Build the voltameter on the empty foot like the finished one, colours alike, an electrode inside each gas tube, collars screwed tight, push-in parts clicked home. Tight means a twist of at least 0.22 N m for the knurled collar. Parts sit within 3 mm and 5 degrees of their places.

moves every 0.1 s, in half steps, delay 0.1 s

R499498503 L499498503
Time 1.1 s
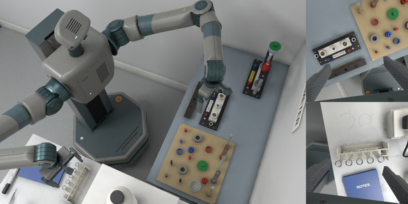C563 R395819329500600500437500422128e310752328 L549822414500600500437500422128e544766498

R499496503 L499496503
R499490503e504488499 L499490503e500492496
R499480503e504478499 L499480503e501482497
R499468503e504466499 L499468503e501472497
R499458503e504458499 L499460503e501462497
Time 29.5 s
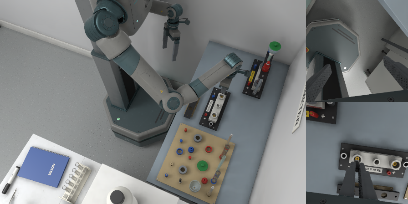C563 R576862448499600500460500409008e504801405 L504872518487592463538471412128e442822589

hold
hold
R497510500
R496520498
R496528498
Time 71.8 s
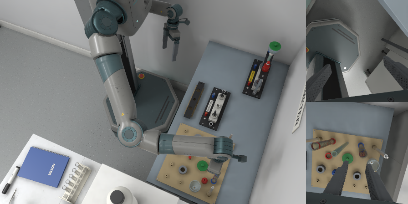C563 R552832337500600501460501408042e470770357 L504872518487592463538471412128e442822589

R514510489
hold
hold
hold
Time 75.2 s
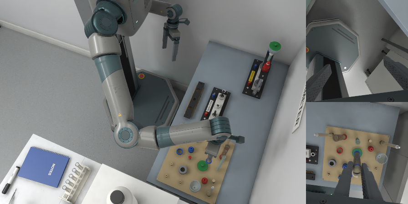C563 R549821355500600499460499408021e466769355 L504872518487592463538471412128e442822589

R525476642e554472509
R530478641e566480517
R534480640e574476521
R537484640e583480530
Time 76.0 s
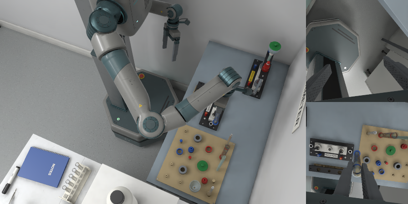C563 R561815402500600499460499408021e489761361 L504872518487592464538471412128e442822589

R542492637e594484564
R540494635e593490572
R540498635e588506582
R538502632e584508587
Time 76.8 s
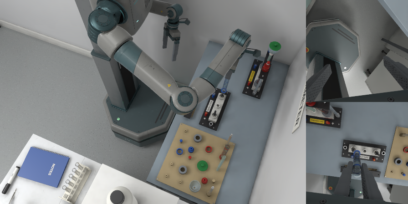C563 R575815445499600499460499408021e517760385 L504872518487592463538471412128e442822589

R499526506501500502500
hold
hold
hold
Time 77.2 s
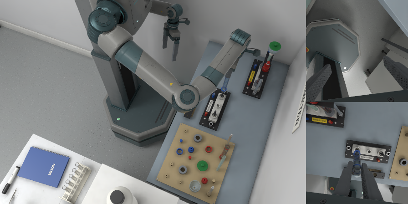C563 R576820448499600500460500408021e518763388 L504872518487592463538471412128e442822589

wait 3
R497498500
R496498498
hold
hold
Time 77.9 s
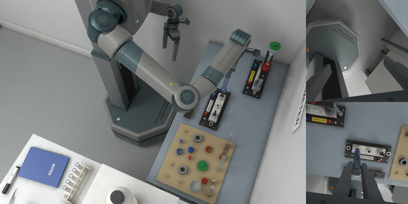C563 R576820448499600500460500408021e518763388 L504872518487592463538471412128e442822589

hold
R498512501
R501526502
R501548502
R500560500
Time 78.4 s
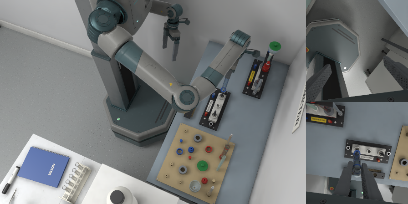C563 R576822448499600500460500408021e518764388 L504872518487592463538471412128e442822589

R497560500
R497548500
R498534501
R498522501
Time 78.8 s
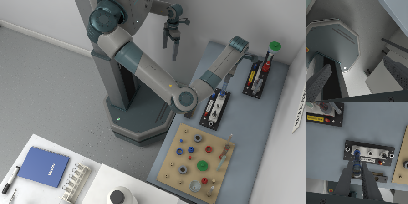C563 R576831448499600500460500408021e516769389 L504872518487592463538471412128e442822589

R498512501
hold
hold
hold
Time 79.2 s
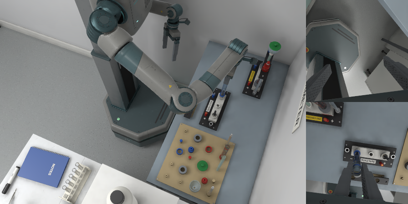C563 R576835448499600500460500408021e516771389 L504872518487592463538471412128e442822589

R497506500
R496514501
R496520501
R496518501
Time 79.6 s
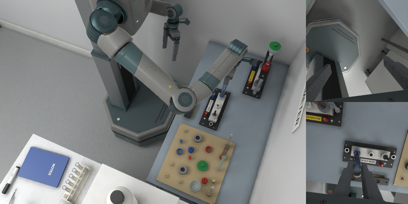C563 R576836448499600500460500408021e515772390 L504872518487592463538471412128e442822589

R497512500
hold
R498500501
hold
hold
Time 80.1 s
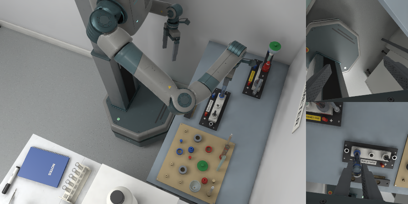C563 R576838448499600500460500408021e515773390 L504872518487592463538471412128e442822589

R498500501500500500517
hold
hold
hold
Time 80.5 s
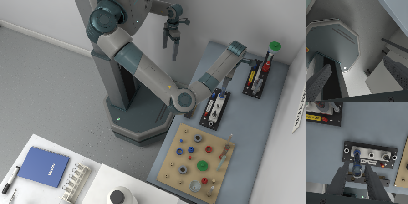C563 R576839448499600500460500408038e515773390 L504872518487592463538471412128e442822589

R497488500
R497472500
R497452500
R495432496e510462487
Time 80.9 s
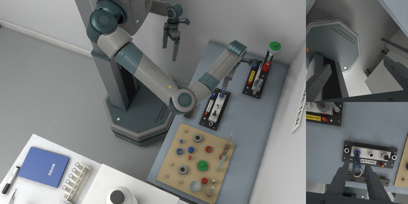C563 R576837448499600500460500408038e515772390 L504872518487592463538471412128e442822589

R487428480499500496500
R475440454496500491500
R457466424493500485524
R446490400491500479500
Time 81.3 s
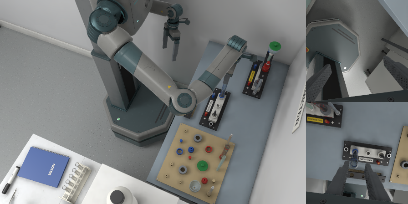C563 R574826445502600499460500408038e514766385 L504872518487592463538471412128e442822589

R439508388489500476500
R436520383490500477500
R436528383491500479500e373502413
R436534383490500480500e369498421
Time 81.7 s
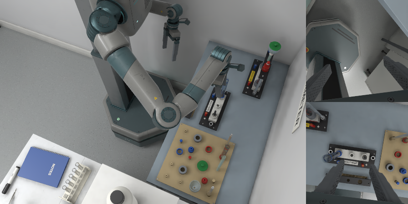C563 R565826427515599493460500408062e497767369 L504872518487592463538471412128e442822589

R435538386491500482500e365496429
R437540387491500482500e363498439
R437544387492500483500e362496447
R438546389492500483500e363492456
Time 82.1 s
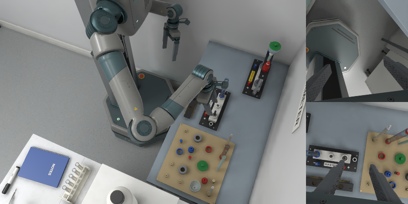C563 R554833407526596488460500408062e474766357 L504872518487592463538471412128e442822589

R438548389492500483500e366484464
R439550391491500482500e370480471
R439552393491500482500
R439554393491500482500
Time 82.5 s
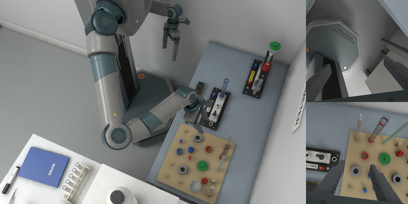C563 R543842387536592484460500408062e451764350 L504872518487592463538471412128e442822589

R440558395491500482500
R440560395493500480500
R442564398491500479500
R445568398490500477500
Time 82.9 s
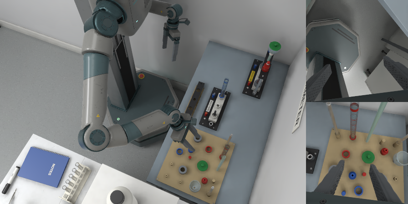C563 R533852369546587480460500408062e431761349 L504872518487592463538471412128e442822589

R448574406490500477500
R454582417490500480500
R463580438493500485500e477528513
R475568464
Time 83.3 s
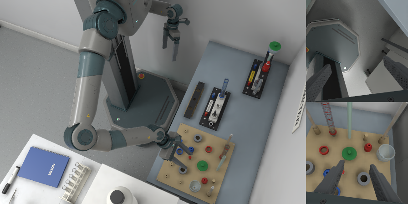C563 R524865352556579475460500408062e420762350 L504872518487592463538471412128e442822589

R488546484
R495524496
hold
hold
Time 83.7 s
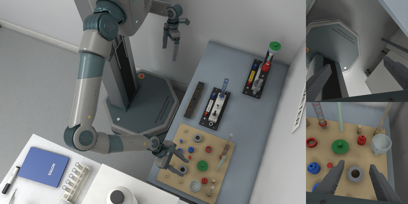C563 R521875347559576475460500408062e419766352 L504872518487592463538471412128e442822589

hold
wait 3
R502496503
hold
hold
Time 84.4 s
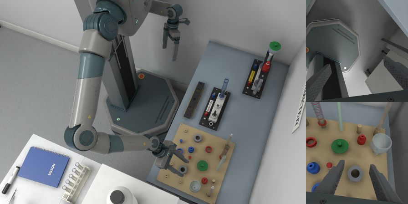C563 R521875347559576474460500408062e419766352 L504872518487592463538471412128e442822589

hold
R500506503
R498518504
R498530504
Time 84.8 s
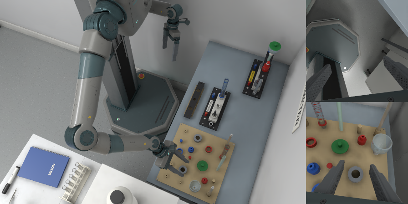C563 R521876347559576474460500408062e420766352 L504872518487592463538471412128e442822589

R498536501
R498536501
R500530503
R498518504
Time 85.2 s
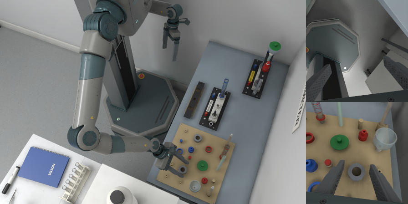C563 R521882347559576474460500408062e421771354 L504872518487592463538471412128e442822589

R498506501
hold
hold
R500498503500500500460
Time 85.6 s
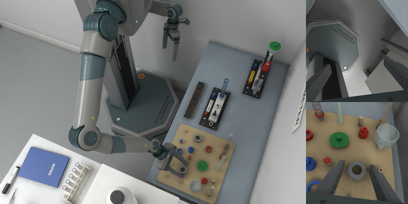C563 R521884347559576474460500408062e421773354 L504872518487592463538471412128e442822589

R500498503500500500460
R500498503500500500460
R500496503498500501490
R500496503498500501490
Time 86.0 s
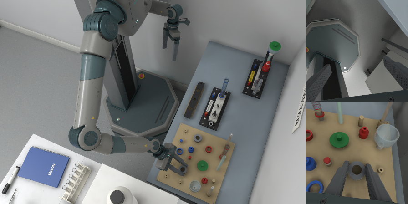C563 R521884347559576474460500408040e421773354 L504872518487592463538471412128e442822589

R500496503500500500490
hold
R498498501
hold
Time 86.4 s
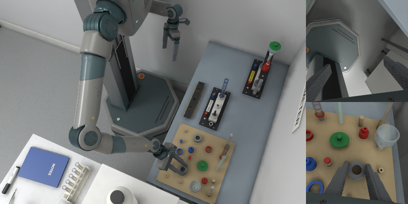C563 R521884347559577474460500408040e421773354 L504872518487592463538471412128e442822589

hold
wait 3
R500482503
R502462506
R511436522499498498500
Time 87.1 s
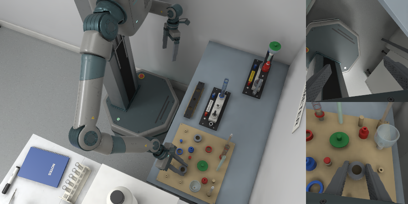C563 R521883347559577474460500408040e421772354 L504872518487592463538471412128e442822589

R523418543499494498500
R534412567500490500500
R544412584500486500500e517470487
R550418595500486500500e527482489
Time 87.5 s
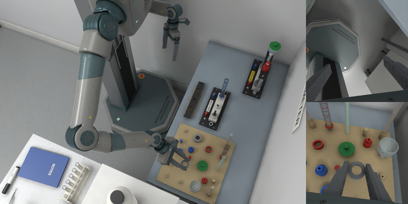C563 R524871353560576475462500407040e420767352 L504872518487592463538471412128e442822589

R555422602500486500500e535494493
R556428606500486500500e540506497
R557430608500486500500e550512500
R557434608500486500500
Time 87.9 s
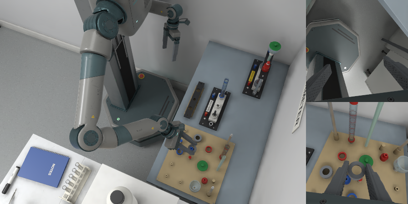C563 R534858369562576480470500405040e426765351 L504872518487592464538471412128e442822589

R558436609500488500500
R558438609500488500500
R559440611500488500500
R559440611500488500500e591528516
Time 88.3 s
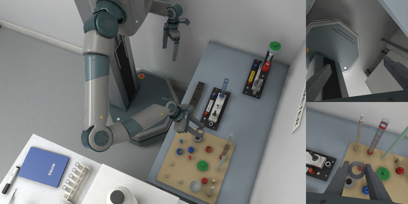C563 R544847387563576485477500403040e436769351 L504872518487592464538471412128e442822589

R559442611500490500500e599526520
R558444612500490500500e605524525
R559446613500488500500e607524531
R559446613500488500500e612524538
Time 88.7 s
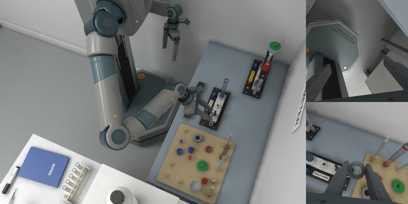C563 R555838406564576489483500401040e453774354 L504872518487592463538471412128e442822589

R559448613500486500500e614520544
R560450615500486500500e615516548
R560452615500486500500e614510554
R560454615499484498500e612504558
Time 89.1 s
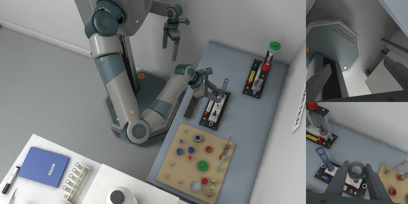C563 R565829425564577494491500400040e472777361 L504872518487592464538471412128e442822589

R557460610500482500500
R548472592500486500500
R534488567502490499500
R518508539
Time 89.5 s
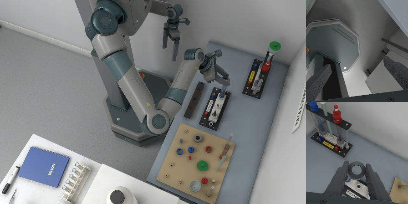C563 R576822443564577500500499400040e490778371 L504872518487592463538471412128e442822589

R506524518
R499522506
R498512501
hold
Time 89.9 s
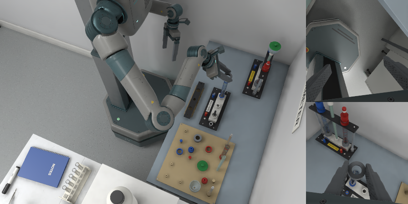C563 R578825448565576502503500400040e493781374 L504872518487592463538471412128e442822589

hold
hold
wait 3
R496498501
hold
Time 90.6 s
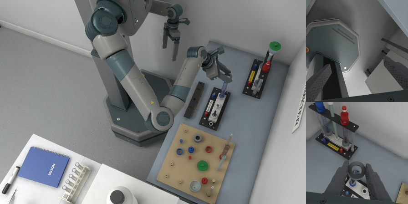C563 R578826448565576502503500400040e492781374 L504872518487592463538471412128e442822589

hold
hold
R498510501
R498524501
R498532501
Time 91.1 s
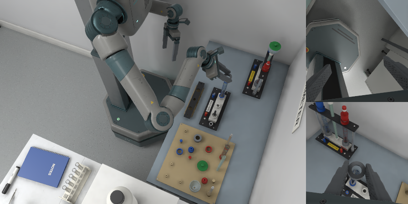C563 R578826448565576502503500400040e492781374 L504872518487592463538471412128e442822589

R497530500e495510504
R498526501
R498520501
R498514501498500501500
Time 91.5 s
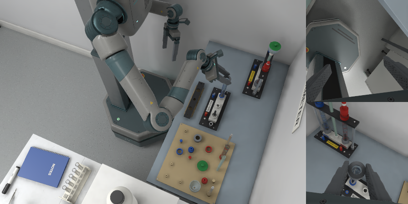C563 R578831448565576502503500400040e491784375 L504872518487592463538471412128e442822589

hold
hold
hold
hold
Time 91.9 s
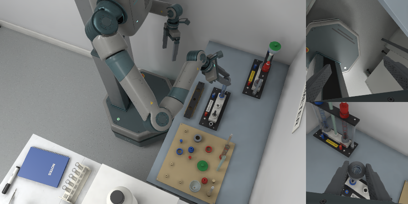C563 R578834448564577501503499400040e491784375 L504872518487592463538471412128e442822589

R498514501
R498536501
R498572501
R498600501e472544519
R498624501e468552524
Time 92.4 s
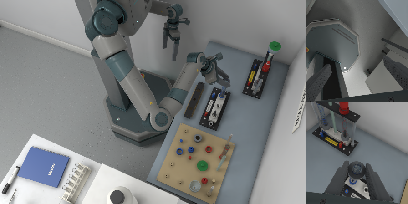C563 R578839448564577501503499400040e489787376 L504872518487592463538471412128e442822589

R497630502e471552527
R497622502e473550528
R496604501e479542526
R497576500e485530519
